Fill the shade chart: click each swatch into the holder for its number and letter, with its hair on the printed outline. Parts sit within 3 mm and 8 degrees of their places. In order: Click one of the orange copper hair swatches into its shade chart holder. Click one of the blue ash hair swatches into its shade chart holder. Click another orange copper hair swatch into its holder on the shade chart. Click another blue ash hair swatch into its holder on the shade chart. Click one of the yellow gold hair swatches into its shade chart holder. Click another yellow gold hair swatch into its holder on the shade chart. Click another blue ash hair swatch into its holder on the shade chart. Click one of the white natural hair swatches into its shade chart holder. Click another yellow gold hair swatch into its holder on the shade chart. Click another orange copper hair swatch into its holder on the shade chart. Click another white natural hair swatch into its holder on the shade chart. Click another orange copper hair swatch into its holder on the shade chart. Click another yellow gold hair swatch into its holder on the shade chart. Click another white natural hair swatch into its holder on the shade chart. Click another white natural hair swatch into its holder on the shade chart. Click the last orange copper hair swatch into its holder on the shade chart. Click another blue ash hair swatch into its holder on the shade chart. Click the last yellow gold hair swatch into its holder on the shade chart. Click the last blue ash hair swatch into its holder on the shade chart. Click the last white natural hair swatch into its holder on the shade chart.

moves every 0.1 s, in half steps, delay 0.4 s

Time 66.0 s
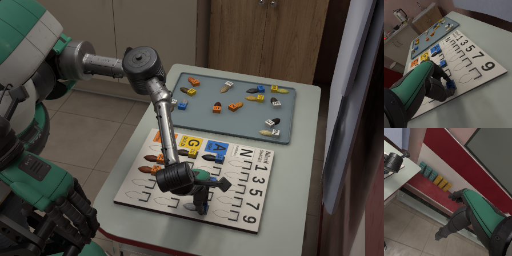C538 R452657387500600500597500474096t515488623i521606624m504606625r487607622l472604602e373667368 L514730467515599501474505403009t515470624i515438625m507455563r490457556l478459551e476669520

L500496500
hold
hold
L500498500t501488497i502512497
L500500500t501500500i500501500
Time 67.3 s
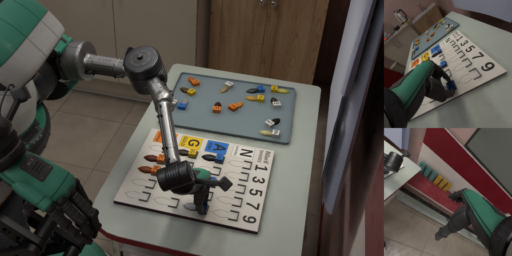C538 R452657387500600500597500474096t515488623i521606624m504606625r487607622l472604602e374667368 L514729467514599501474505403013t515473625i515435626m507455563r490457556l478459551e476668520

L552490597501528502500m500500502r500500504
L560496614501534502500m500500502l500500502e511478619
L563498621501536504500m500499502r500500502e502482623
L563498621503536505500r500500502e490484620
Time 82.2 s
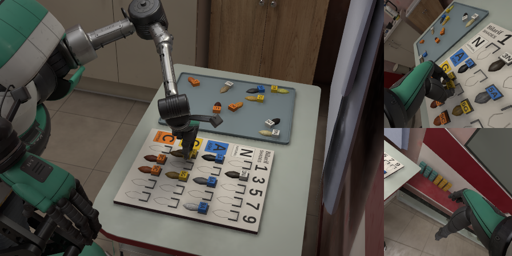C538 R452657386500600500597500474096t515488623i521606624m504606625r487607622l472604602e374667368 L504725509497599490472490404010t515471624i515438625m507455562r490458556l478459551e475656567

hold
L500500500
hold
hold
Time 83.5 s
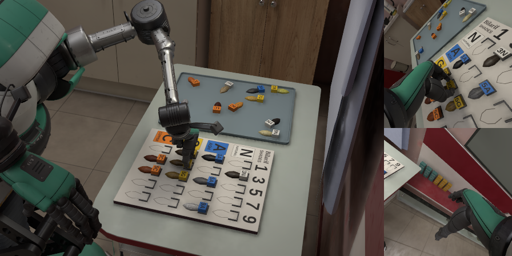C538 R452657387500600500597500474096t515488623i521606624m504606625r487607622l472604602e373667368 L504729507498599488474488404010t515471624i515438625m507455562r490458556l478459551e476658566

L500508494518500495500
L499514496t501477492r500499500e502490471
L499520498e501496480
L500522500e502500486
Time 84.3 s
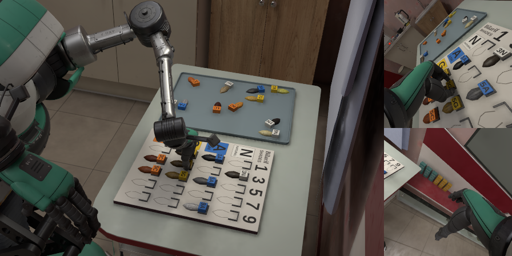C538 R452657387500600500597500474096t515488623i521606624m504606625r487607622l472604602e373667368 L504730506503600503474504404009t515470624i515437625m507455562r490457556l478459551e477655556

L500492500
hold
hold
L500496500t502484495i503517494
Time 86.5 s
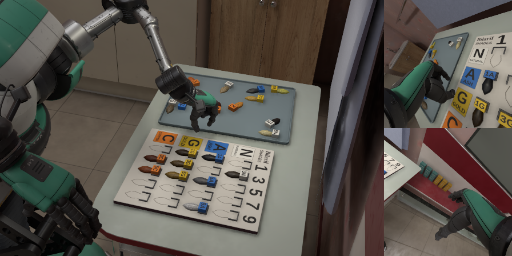C538 R452657387500600500597500474096t515488623i521606624m504606625r487607622l472604602e374667368 L515722539499600506416503446017t515475624i515431626m506456571r490460565l478460557e457660598

L519512567505540497500
L512508541502526499500
L507502519
L502500507500504500500
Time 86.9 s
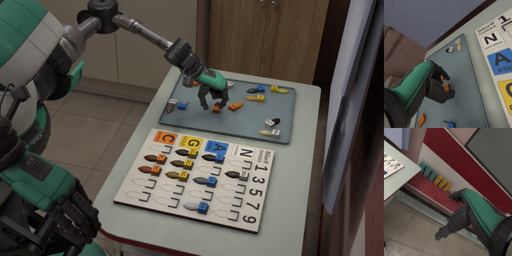C538 R452657387500600500597500474096t515488623i521606624m504606625r487607622l472604602e373667368 L523724564503599510400503495016t515475624i515431626m506456573r490460566l479460558e434679615

hold
hold
hold
hold
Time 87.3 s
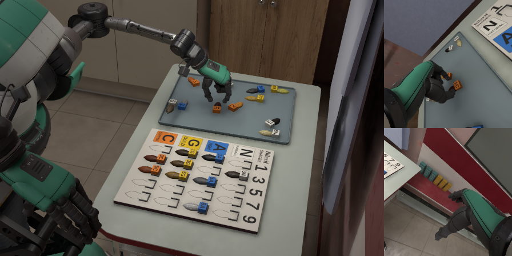C538 R452657387500600500597500474096t515488623i521606624m504606625r487607622l472604602e373667368 L527725574506599511401504516016t515475624i515431626m506456574r490460566l479460559e427683617

L498512491
L496524482
L495528486
L498524493t500498500i500503500
L499516498t500496500i500505500
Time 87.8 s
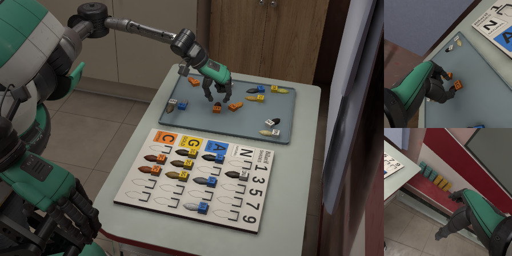C538 R452657387500600500597500474096t515488623i521606624m504606625r487607622l472604602e374667368 L527726574506599511401505516016t515475624i515431626m506456574r490460566l479460559e427683617

L500510500i500505500
Lt500496500i500506500
Lt500501500i500502499
Lt501492498i501509497m500500499r500500499
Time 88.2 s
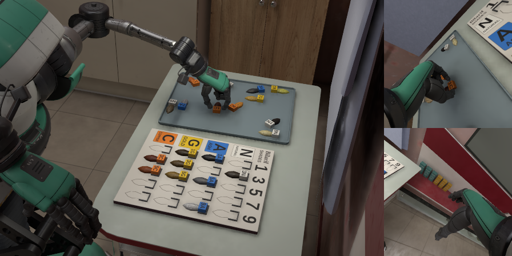C538 R452657387500600500597500474096t515488623i521606624m504606625r487607622l472604602e374667368 L526731571506599511401504516015t515474624i515432626m506456574r490460566l479460559e428683617

L500498500t502483495i503517494m500500497r500500497l500500498
L500490500t502477492i503521492
L498478499500498500500m500500497r500500497l501500497
L495464495500494500500m500500497r500500497
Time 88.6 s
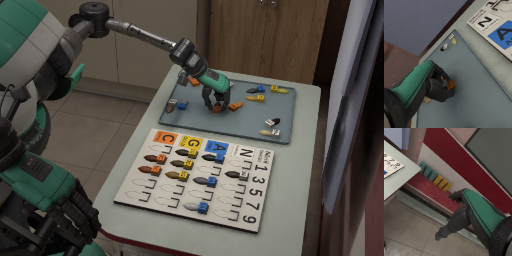C538 R452657387500600500597500474096t515488623i521606624m504606625r487607622l472604602e374667368 L526732571506599511401504516011t515472624i515436625m506456574r490460566l479460559e428683617

L490458485501488502500i504521492m500500497r500500497l501499498
L476462467501474504500m500500497r500500497l500500498
L463470446501456504500
L450482426500440506500m500500497r500499497l500500498
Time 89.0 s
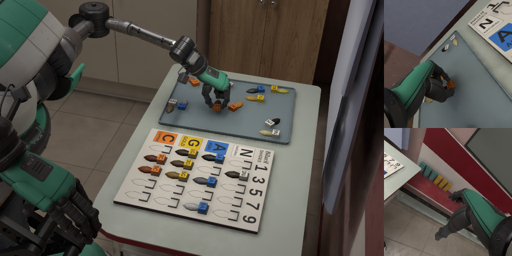C538 R452657387500600500597500474096t515488623i521606624m504606625r487607622l472604602e374667368 L526729571506599511401504515009t515470624i515437625m506456571r490460562l479460556e428682617

L440494415498430508500
L435500412498424508500t503479493m500500497l500499498e598436446
L433500411498422508500m500500497r499499499e600430428
Re502502499 L431500411495422509500e595434416
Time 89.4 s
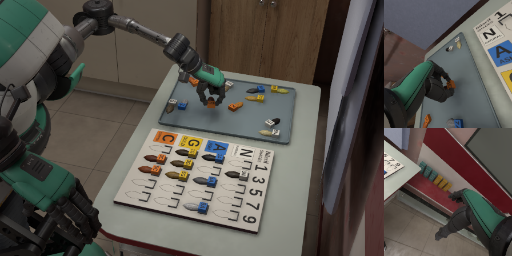C538 R452657387500600500597500474096t515488623i521606624m504606625r487607622l472604602e374667368 L520722563501599512400502492009t515470624i516437625m507456567r490460559l479460554e432679616

L431506411494424509500e587452410
L436510416494426509500m500499499r500499499l500499499e572464412
L440512424494432507500e556464416
L450516439496446505500e541474432
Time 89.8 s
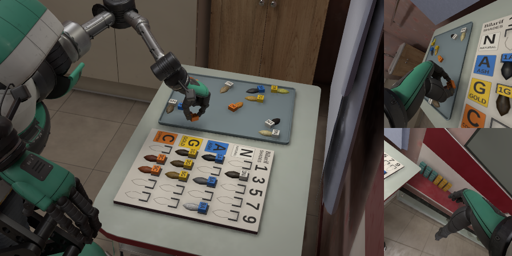C538 R452657387500600500597500474096t515488623i521606624m504606625r487607622l472604602e373666368 L506721545491599507419497441009t515470624i516437625m507456563r490459557l478459552e451667606

L463512455497460503500e526480449
L476510473495474503500e512484470
L489506487497486503500e505488483
L497500495e500490494
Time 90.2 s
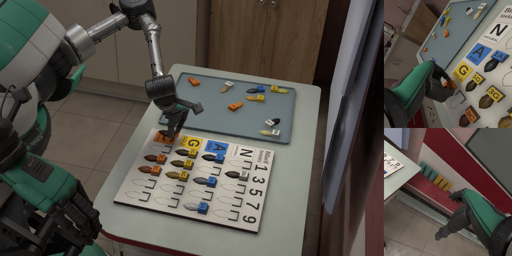C538 R453657387500600500597500474096t515488623i521606624m504606625r487607622l472604602e374668367 L493724528486599497458491410009t515470624i516437625m507455562r490458556l478458551e466659588

hold
hold
L500500500
hold
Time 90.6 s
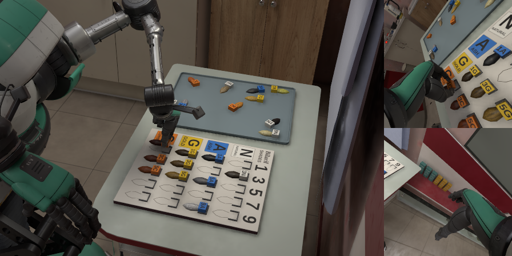C538 R452657387500600500597500474096t515488623i521606624m504606625r487607622l472604602e374667368 L489726523485599493473489404009t515470624i516437625m507455562r490458556l478458551e469655581

Lt504479493r500499500
hold
hold
L498510499499494502500
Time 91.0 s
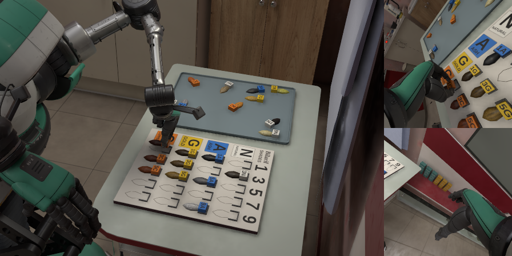C538 R452657387500600500597500474096t515488623i521606624m504606625r487607622l472604602e374667368 L489726523485599493473489404009t515470624i516437625m507455562r490458556l478458551e469654580

L498520501499488504500
L499520502
L502512501
L501504502
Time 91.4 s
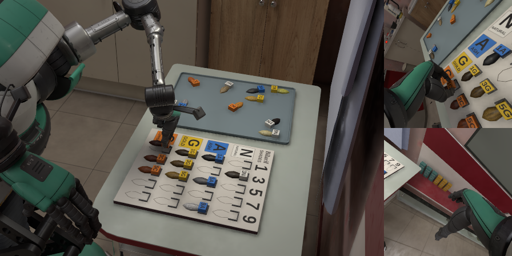C538 R452657387500600500597500474096t515488623i521606624m504606625r487607622l472604602e374667368 L489726523485599493473489404009t516470624i516437625m507455562r490457556l478458551e469654580

L500500506502500499500
L499500502509500496500
L499502496518500495500
L500506494520500495500e517488453
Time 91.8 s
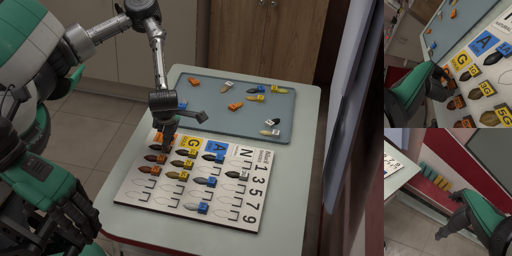C538 R452657387500600500597500474096t515488623i521606624m504606625r487607622l472604602e374667368 L489729523484598491478488403009t516470624i516437625m507455562r490457556l478458551e470656580

L500510494518500495500e514482450
L499514496511500497500e508482465
L499520498e504490476
L498522499e505504491
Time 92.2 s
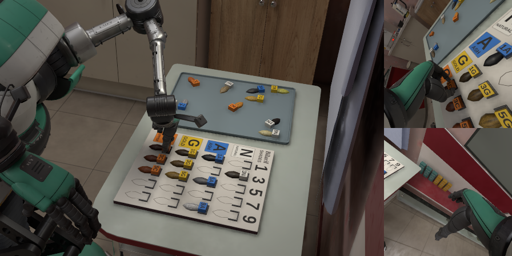C538 R452657387500600500597500474096t515488623i521606624m504606625r487607622l472604602e374667368 L489730523486599500478497402010t516471624i517438625m507455562r490457556l478458551e472656577

Lt502480493e504506495
L499510502
L500500500
L500496500
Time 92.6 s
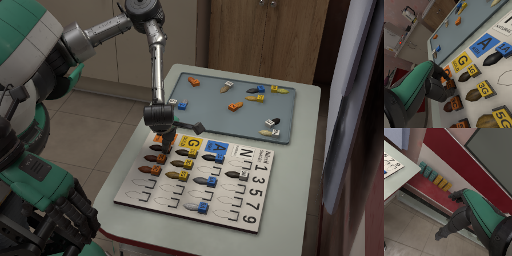C538 R452657387500600500597500474096t515488623i521606624m504606625r487607622l472604602e374667368 L489730523489599507479504402009t516470624i516437625m507455562r490457556l478458551e473652569

L500494500
hold
hold
L500498500t501484495i502517494
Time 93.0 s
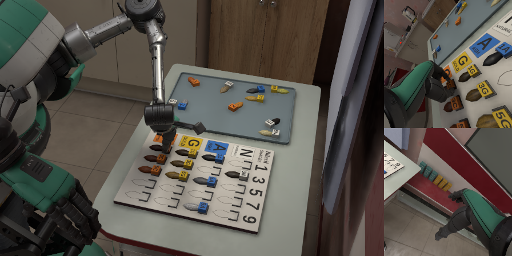C538 R452657387500600500597500474096t515488623i521606624m504606625r487607622l472604602e374667368 L489730523488599507479504402009t515470623i516437625m507455562r490457556l478458551e473651569

L500500500t500495499i500506499
Lt500501500i500499500
L498496499t500501500
L498490499t501502500i501499500
L500484500t500502500i500498500
L504476507500504500500
L510470517500512500500t500502500m500501503r500501502l500501501
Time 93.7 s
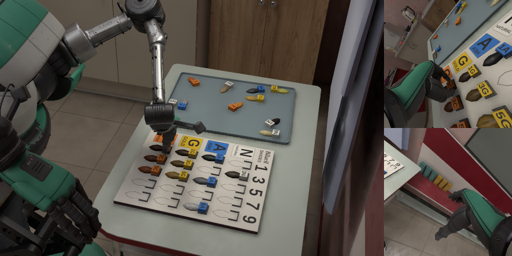C538 R452657387500600500597500474096t515488623i521606624m504606625r487607622l472604602e374667368 L489730523488599506479504402011t515471624i516436625m507455562r490457556l478458551e473651570

L524474542500528500500i500499500m500501506r500500504l501503503
L540480567500544500500i499499500m500500507r500501504l500501504
L552488591500560500500i499499500m500500506r500503504l500501503e443512605
L560496606501572498500i499499500m500500502r500502504l500499504e424542627
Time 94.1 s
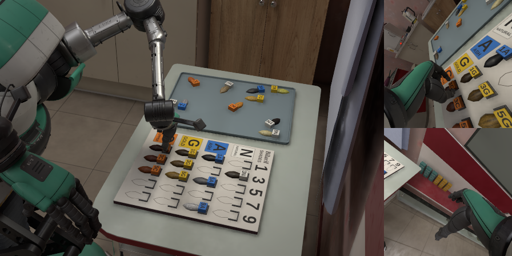C538 R452657387500600500597500474096t515488623i521606624m504606625r487607622l472604602e374667368 L489727523488599506477504403014t516473624i516433625m507455562r490457556l478458551e472650571

L563500612501578498500m500500502r500502503l501501504e403590642
Re502502499 L564502615501578498500m500500502r500500502l501501504e385628633
L565500619501576498500t499501501r500500502
L566498622501576496500m499500502
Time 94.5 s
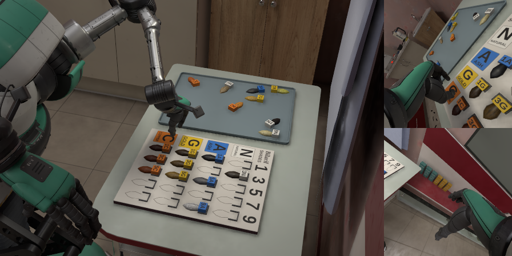C538 R452657387500600500597500474096t515488623i521606624m504606625r487607622l472604602e374667368 L497722536490599509450503413016t516475624i515432625m507456570r490459561l478460555e464651586

L564500621501578496500r500500502
L565500619501578496500m500500502
L564502617501576498500
L564504615499574498500
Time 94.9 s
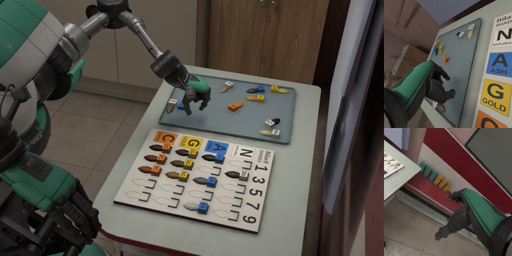C538 R452657387500600500597500474096t515488623i521606624m504606625r487607622l472604602e374667368 L511723559496599512412502453017t515475624i515431625m507456572r490460564l479461559e442673612

L561506610499572498500
L559508603499568498500
L549510586499554498500
L537510564499540498500
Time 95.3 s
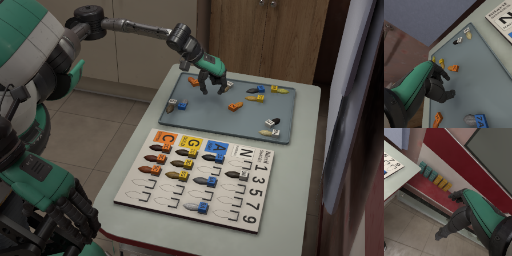C538 R452657387500600500597500474096t515488623i521606624m504606625r487607622l472604602e374667368 L524723583503599512400502507017t515476625i515431625m506456574r490460566l479461560e424686618

L522506539501526498500
L511500520501514496500
hold
hold
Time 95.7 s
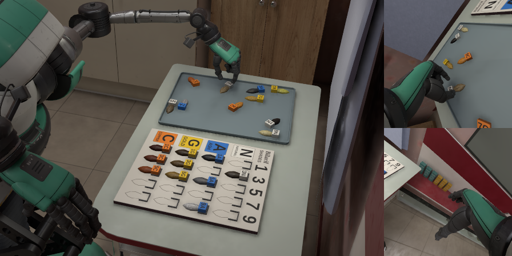C538 R452657387500600500597500474096t515488623i521606624m504606625r487607622l472604602e374667368 L536725604509599508415503552017t515476625i515431625m506456574r490460566l479461560e430682617

L500500500
hold
hold
hold
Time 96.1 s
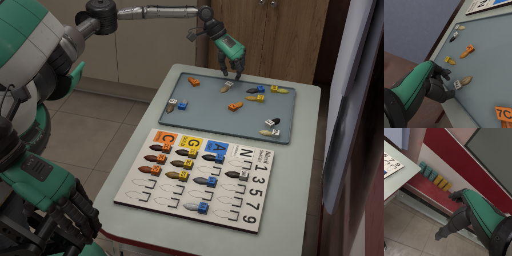C538 R452657387500600500597500474096t515488623i521606624m504606625r487607622l472604602e374667368 L539725609511599507422505562017t515476625i515431625m506456574r490460566l479461560e434679615

L494510492499500502500
L489522487498500501500
L491528489
L495524496t500496500i500503500
L496518499t500493500i500505500
L498510499i500505500
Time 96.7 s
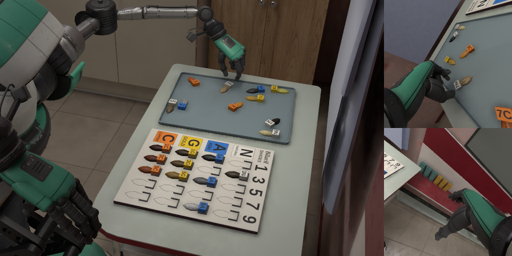C538 R452657387500600500597500474096t515488623i521606624m504606625r487607622l472604602e374667368 L539726609511599507422504562017t515476625i515431625m506456574r490460566l479461560e434679615

Lt500494500i500505500
Lt501494498i501505498
Lt502486496i502513496m500500497r500499498l500499498
L502498501t503478492i504521492r500500497l501500497
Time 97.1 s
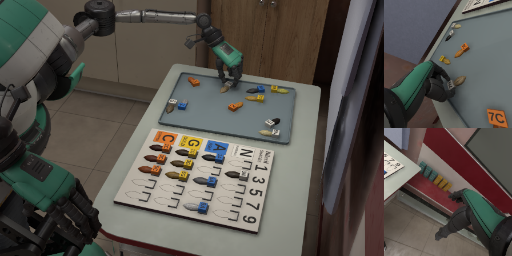C538 R452657387500600500597500474096t515488623i521606624m504606625r487607622l472604602e374667368 L538731607511599506422505562012t515472625i515434626m506456574r490460566l479461560e433680616

L500490500t503477492i504522492m500500497r500500497l501500497
L501478498i503523492m500500497r500500497l501500497
L500464492500502500500m500500497r500500497
L499456479500506500500m500500497r500500497l500500498
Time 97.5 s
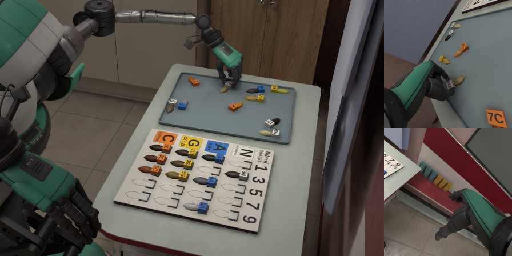C538 R452657387500600500597500474096t515488623i521606624m504606625r487607622l472604602e374667368 L538732607511599506422505562009t515469625i515436625m507456573r490460565l479461558e433680616

L500462448502514501500i504522492m500500497r500500497l500500498
L498472417501520502500
L497484389503528503500m500500497r500499497l500499498
L495496372503532505500
